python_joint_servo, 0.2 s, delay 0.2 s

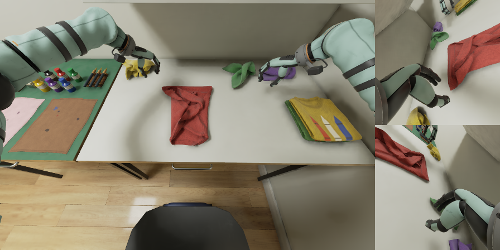R joints 67 68 -30 80 117 -86 0, 635 -316 892, 0 0 -100, 69 72 0, 33, tips 13 16 104, 17 62 106, 3 62 105. L joints 101 56 -78 67 131 -64 -11, 686 154 892, 0 0 -100, -55 83 0, 37, tips 13 -15 104, 18 -64 105, 3 -64 106. Torso joints 132. Base. Head 0 41. Camera 221 -1 1222, 53 0 -85, 0 -100 0
right.servo_j([1.172, 1.190, -0.517, 1.403, 2.049, -1.505, 0.001])
right.gripper.move(0.033)
right.move_thumb(0.013, 0.016, 0.104)
right.move_index(0.017, 0.062, 0.106)
right.move_middle(0.003, 0.062, 0.105)
left.servo_j([1.770, 0.971, -1.362, 1.170, 2.289, -1.121, -0.196])
left.gripper.move(0.037)
left.move_thumb(0.013, -0.015, 0.104)
left.move_index(0.018, -0.064, 0.105)
left.move_middle(0.003, -0.064, 0.106)
torso.move(0.132)
base.move(0.000, 0.000, 0.000)
head.move(0.001, 0.722)

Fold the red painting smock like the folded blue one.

right.move_middle(0.003, 0.063, 0.105)
left.servo_j([1.683, 0.891, -1.281, 1.059, 2.354, -1.120, -0.368])
left.move_thumb(0.013, -0.014, 0.105)
left.move_index(0.017, -0.065, 0.105)
head.move(0.000, 0.722)
